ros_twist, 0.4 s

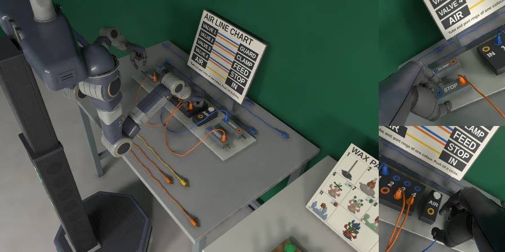R 489 -144 998, 3 16 -99, 100 -7 2, 15, tips 15 25 124, 16 68 125, 6 43 74, -10 40 66, -21 39 59. L 478 259 996, 3 -13 -99, -100 -6 -3, 15, tips 15 -26 124, 15 -68 125, 6 -44 74, -10 -40 66, -21 -39 60. Base. Camera -221 -1030 1980, 45 56 -70, 79 -61 1

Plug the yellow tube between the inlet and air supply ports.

right_twist: {linear: {x: -0.162, y: -0.169, z: -0.003}, angular: {x: -0.73, y: 0.03, z: 0.04}}
right_gripper: {position: 0.016}
right_thumb: {thumb_x: 0.000, thumb_y: 0.000, thumb_z: 0.000}
right_index: {index_x: 0.000, index_y: 0.000, index_z: 0.000}
right_middle: {middle_x: 0.000, middle_y: 0.000, middle_z: 0.000}
right_ring: {ring_x: 0.000, ring_y: 0.000, ring_z: 0.000}
right_little: {little_x: 0.000, little_y: 0.000, little_z: 0.000}
left_twist: {linear: {x: -0.157, y: 0.054, z: -0.003}, angular: {x: 0.69, y: 0.04, z: -0.03}}
left_gripper: {position: 0.015}
left_thumb: {thumb_x: 0.000, thumb_y: 0.000, thumb_z: 0.000}
left_index: {index_x: 0.000, index_y: 0.000, index_z: 0.000}
left_middle: {middle_x: 0.000, middle_y: 0.000, middle_z: 0.000}
left_ring: {ring_x: 0.000, ring_y: 0.000, ring_z: 0.000}
left_little: {little_x: 0.000, little_y: 0.000, little_z: 0.000}
cmd_vel: {linear: {x: 0.000, y: 0.000}, angular: {z: 0.000}}
